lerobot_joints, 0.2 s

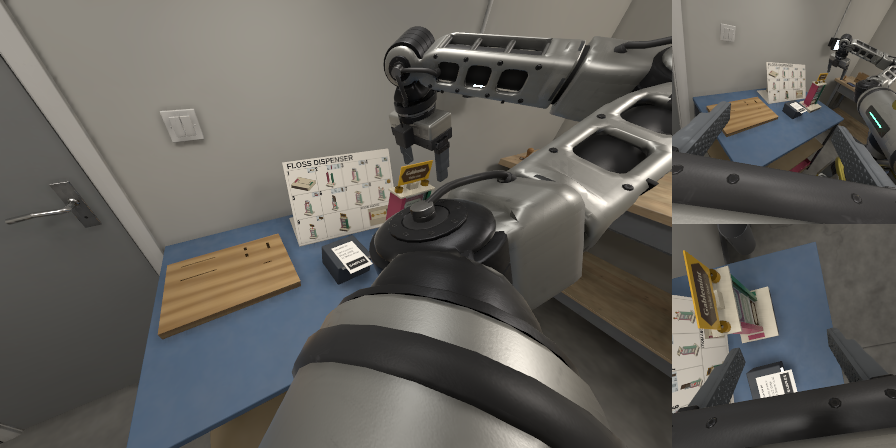R joints 64 137 -55 119 -89 106 114, 91 -583 368, -27 -34 -90, -77 64 -1, 90. L joints 41 54 6 102 -45 89 -32, 375 247 496, 7 -98 -16, -99 -8 7, 110. Torso joints 471. Base. Head -66 37. Camera 76 -79 558, 33 -73 -60, -91 -41 0
{"right_j1.pos": 64.2, "right_j2.pos": 136.7, "right_j3.pos": -55.2, "right_j4.pos": 118.5, "right_j5.pos": -89.4, "right_j6.pos": 105.8, "right_j7.pos": 113.8, "right_grip.pos": 82, "left_j1.pos": 41.0, "left_j2.pos": 54.2, "left_j3.pos": 6.4, "left_j4.pos": 101.8, "left_j5.pos": -44.6, "left_j6.pos": 89.3, "left_j7.pos": -31.8, "left_grip.pos": 100, "t1.pos": 470.7, "forward.pos": 0.0, "left.pos": 0.0, "turn_left.pos": 0.0, "pan.pos": -65.9, "tilt.pos": 36.8}

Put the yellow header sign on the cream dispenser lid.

{"done": true}
